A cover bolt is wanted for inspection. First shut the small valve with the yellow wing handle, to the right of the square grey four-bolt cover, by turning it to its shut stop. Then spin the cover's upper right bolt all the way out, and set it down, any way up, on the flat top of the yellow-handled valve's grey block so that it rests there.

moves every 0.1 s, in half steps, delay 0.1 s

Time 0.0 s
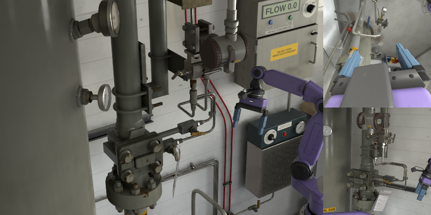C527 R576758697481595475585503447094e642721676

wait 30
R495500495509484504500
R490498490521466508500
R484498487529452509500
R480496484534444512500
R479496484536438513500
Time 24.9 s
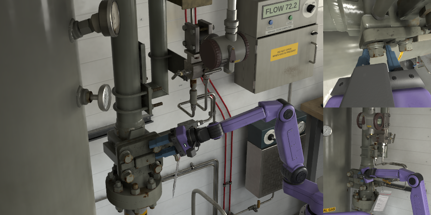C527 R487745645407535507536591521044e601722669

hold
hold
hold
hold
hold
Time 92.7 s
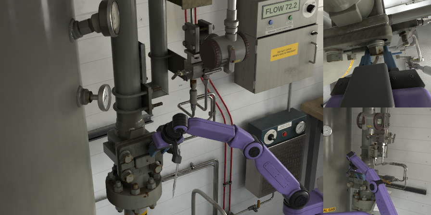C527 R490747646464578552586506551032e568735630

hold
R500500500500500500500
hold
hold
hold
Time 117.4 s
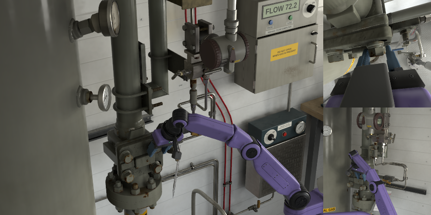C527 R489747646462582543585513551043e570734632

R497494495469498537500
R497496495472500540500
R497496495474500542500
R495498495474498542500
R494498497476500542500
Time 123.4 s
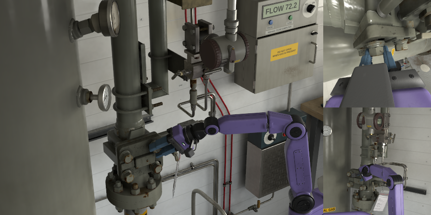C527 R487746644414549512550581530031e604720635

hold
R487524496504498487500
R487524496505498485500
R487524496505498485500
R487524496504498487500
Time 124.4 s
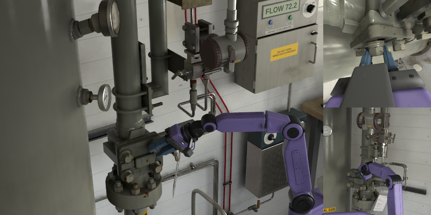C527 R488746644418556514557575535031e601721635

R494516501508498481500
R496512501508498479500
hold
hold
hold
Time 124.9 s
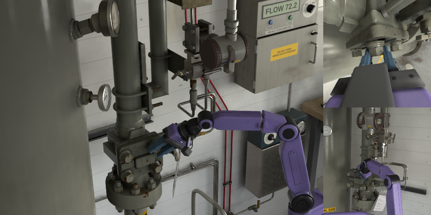C527 R488746644424563517564567538031e598721635

R496512501506500491500
R495514503509500483500
R497516504510500479500
R497518504510500479500
R497518504509500481500
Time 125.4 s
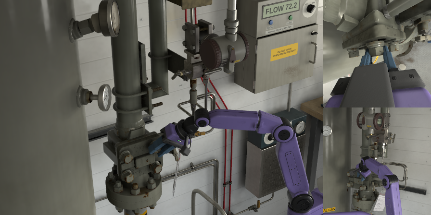C527 R488747644430569521570558542031e594722635

R498520502507502485500
R498520502504502487500
R496520501504500489500
R498522502504500489500
R498522502504500489500
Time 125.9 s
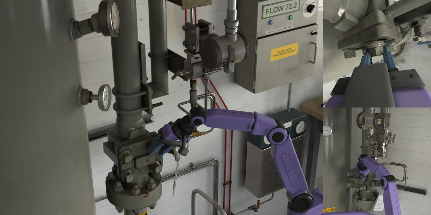C527 R489747644437574525575549545031e589724634

R498522502504500489500
R498524502504500489500
R497524504506500487500
R498526502504500487500
R498526502504500487500
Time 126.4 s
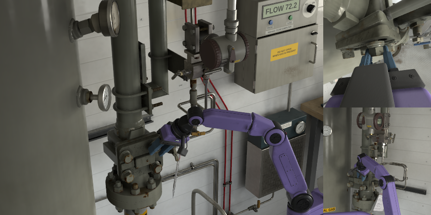C527 R489747645440575527577544547031e587725634

R498526502504500487500
R498526502504500487500
hold
R500526502504502487500
hold
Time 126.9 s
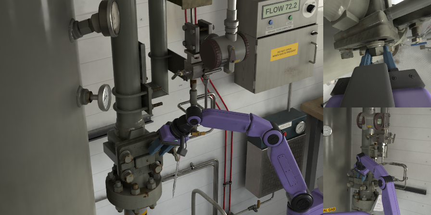C527 R489747645443577529578540547031e585726634

R500526502504502487500
hold
R499526504504502487500
R499526504504502487500
R499526504504502487500
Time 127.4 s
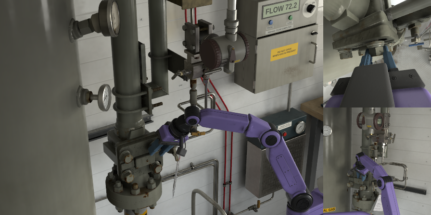C527 R489747645445578530579538548031e583727634

R501526504505502485500
R501526504505502485500
R501526504505502485500
R501526504505502485500
R501526504505502485500
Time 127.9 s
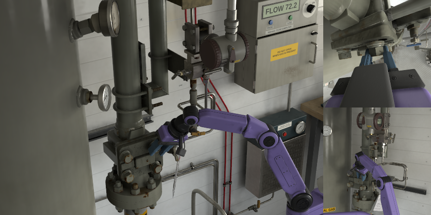C527 R489747645448579531580534549031e581728633

R501526504505502485500
R501526504505502485500
R503526505505502485500
R503526505505502485500
R503526505505502485500
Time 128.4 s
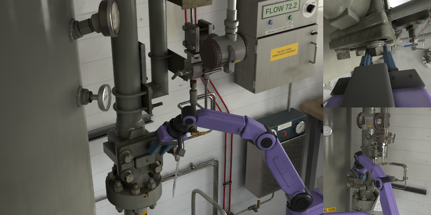C527 R489747645450580533581530549031e579728633

R503526505505502485500
R503526505504502487500
R503526505504502487500
R503526505506502487500
R503524505506502487500
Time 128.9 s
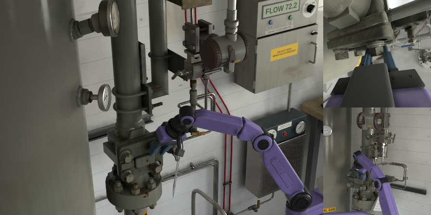C527 R489747645454581535583525550031e576730633

R503524505506502487500
R503522505506502487500
R503520507508504487500
R503516507510504488500
R503514507513504486500
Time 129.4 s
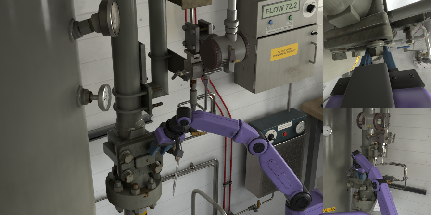C527 R490747645459582540584518551031e572733632

R503510507514504488500
hold
R501508506507502495500
hold
hold
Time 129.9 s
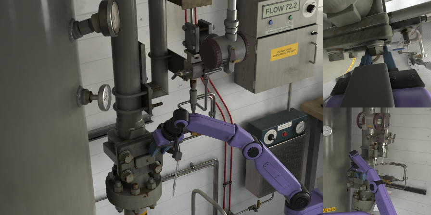C527 R490748645463582544585511551031e568736631

R501504504
R502500502502502498512
hold
hold
hold
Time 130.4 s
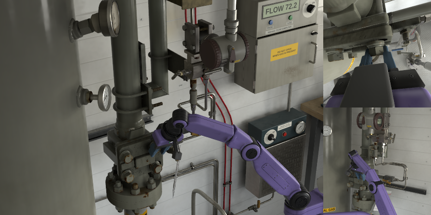C527 R490748645464582545585509551031e567737630

hold
hold
R498498500498500502500
R496496497485500514500
R496494497473498528500
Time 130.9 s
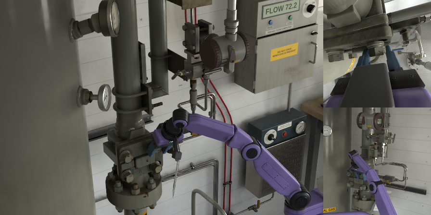C527 R490747646461582542585515550043e570734631

R496494497473498538500
R496496497476500540500e591456502
R497496495476500540500
R496496497478502543500
R496496497478502541500
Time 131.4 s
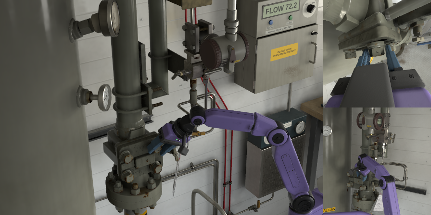C527 R489746645434571525573553543043e589725633

R495496495478500541500
R494496499478502541500
R496496499479502539500
R496496499482502533500
R496496497487500526500
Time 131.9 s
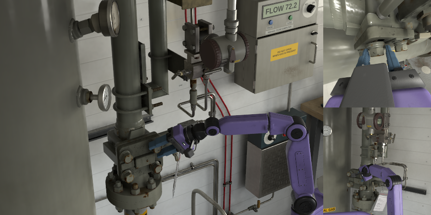C527 R488745644411543514545585526043e606720633

R498498498493500515500
hold
hold
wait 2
R498500502
R497500504500500500487
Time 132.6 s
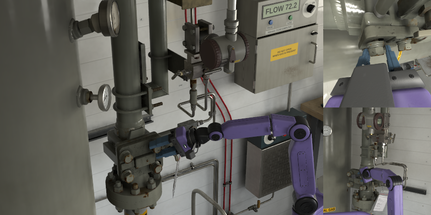C527 R487745644408537513539589524043e607720632

hold
hold
hold
R499498504
R494502501
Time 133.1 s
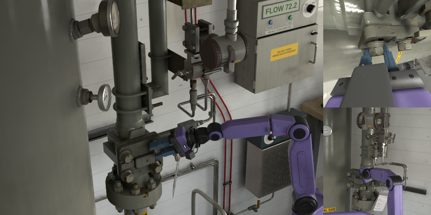C527 R487745644408537512539589524033e607720632

R488506498500500500490
R488508500500500500468
R488510500e489500506
R488512500503500494500e486500510
R488514500506500489500e482502509
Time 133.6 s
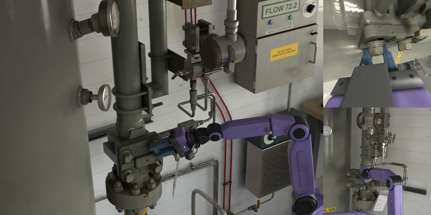C527 R487745644409539513541588524031e606720633

R488516500508500487500e481502507
R488516500509500485500
R488518500509500485500
R490518500509500485500
R488518500508500487500
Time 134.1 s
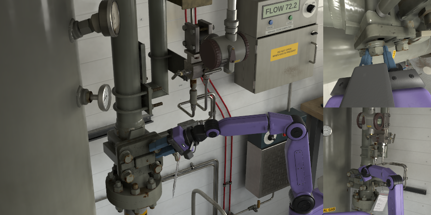C527 R487746644413547516549582529031e604720634

R488520500508500489500
R488520500508500487500
R488522500508500487500
R488522500508500487500
R488524500508500487500
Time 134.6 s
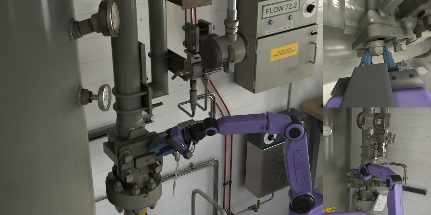C527 R487746644416551518554578532031e602721634

R488524500506500487500
R488524500506500487500
R488524500506500487500
R488524500506500487500
hold
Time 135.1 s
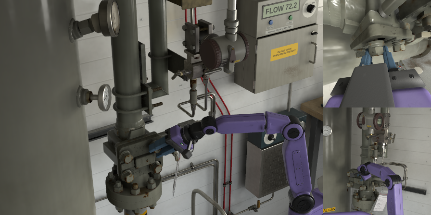C527 R487746644418554519557575534031e601721634

R488524500506500487500
R488524500508500487500
R488524500508500487500
hold
R490524500506500487500
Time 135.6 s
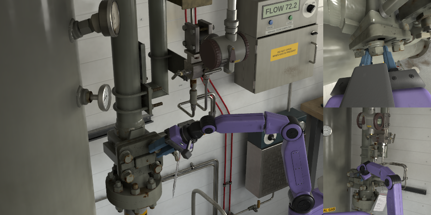C527 R488746644420556520559573535031e600721634

R490524500508500487500
R490524500508500487500
R490524500508500487500
R490526500508500487500
R490526500508500487500
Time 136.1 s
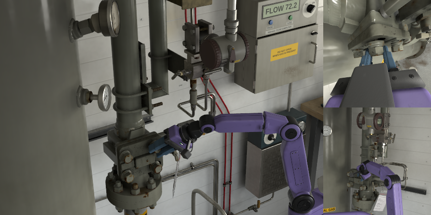C527 R488746644421558521561570536031e599721634

R490526500508500487500
R490526500508500487500
R490526500508500487500
R492526501508500487500
R492526501508500487500
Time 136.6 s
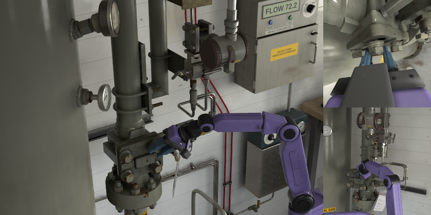C527 R488746644423560522564567538031e598721634

R492526501506500487500
R492526501506500487500
R492526501506500487500
R492526501506500489500
R492526501506500489500
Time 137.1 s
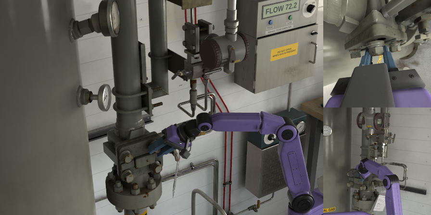C527 R488747644426563524567563540031e596722634

R492524501
R494524501506500491500
R494522501506500489500
R494520501506500489500
R495518503506500489500
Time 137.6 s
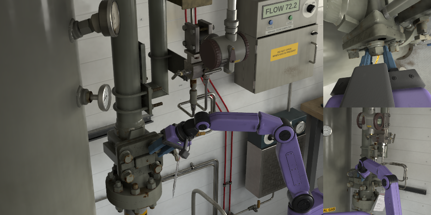C527 R488747644430567526570557542031e594723634

R495516503508500487500
R497512506509500485500
hold
R497510504503500494500
hold
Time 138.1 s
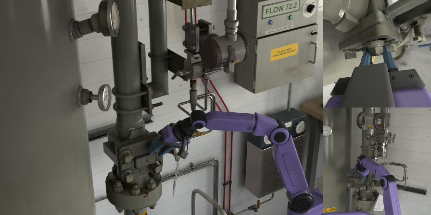C527 R488747645436571529575549544031e590724633

hold
R497512504503500492500
R497514504508500487500
R499516506509500483500
R499518506512500480500
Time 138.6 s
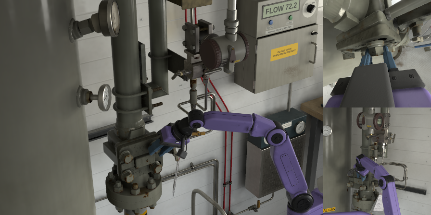C527 R489747645441574532578542546031e586725633

R501518506509500481500
R501520504509500485500
R501520504506500487500
R501520504506500489500
R501520506506500489500
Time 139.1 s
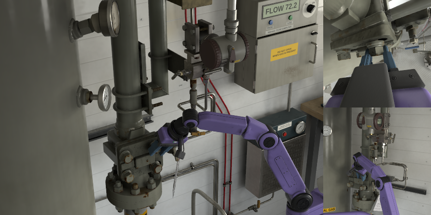C527 R489747645449577537582531549031e581728632

R501522506506500487500
R501522506506500487500
R501524506506500487500
R501524506506500489500
R503524507506500489500
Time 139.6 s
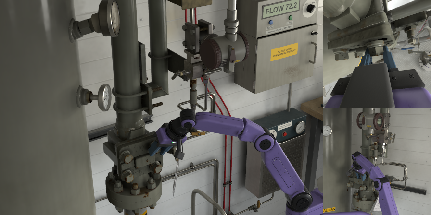C527 R489747645452579539583525550031e578729632

R503526507506500487500
R503526507504502487500
R503526507504502487500
R503526507504500487500
R503526507504500487500
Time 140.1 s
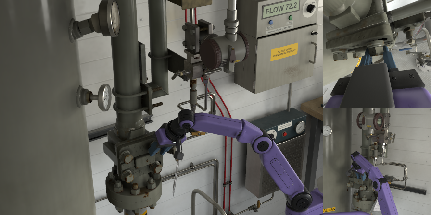C527 R490747645455579542584521550031e576731631

R503526507504502487500
R505526507504502487500
R505526507504500487500
R505526507504500487500
R505526507505502485500
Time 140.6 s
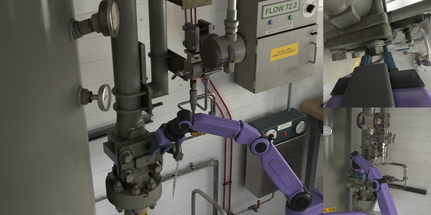C527 R490747645457580543584518551031e574732631

hold
R505526507507500485500
hold
R507526507507502485500
R507526507507502485500
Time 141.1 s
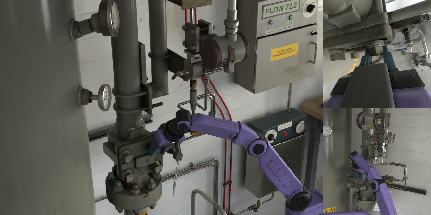C527 R490748645459580544585515551031e572733631

R507524507509502485500
R507524507509502485500
R507524507510502488500
R506524509510502488500
R506524509510502488500
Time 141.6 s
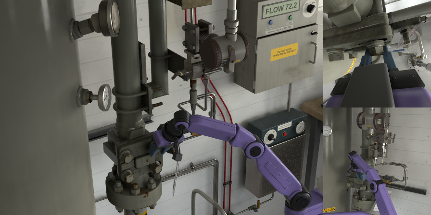C527 R490748645462580547585511551031e570735630

R506524509512502490500
R506524509512502490500
R506524509512502490500
R506524509512502490500
R506522509514502490500
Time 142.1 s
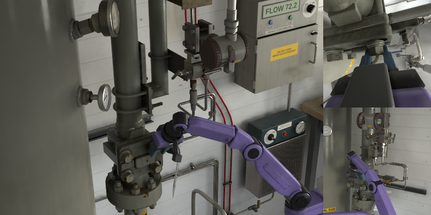C527 R490748646464579549586507551031e568736629

R506522509514502490500
R506520509516502491500
R506518509516502491500
R504514509516502491500
R502500500500500500500
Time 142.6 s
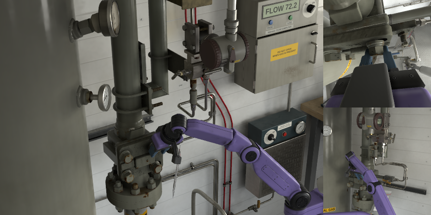C527 R490748646467577554586500551031e565739628

R500500500
hold
hold
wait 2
R498498500
R496496499
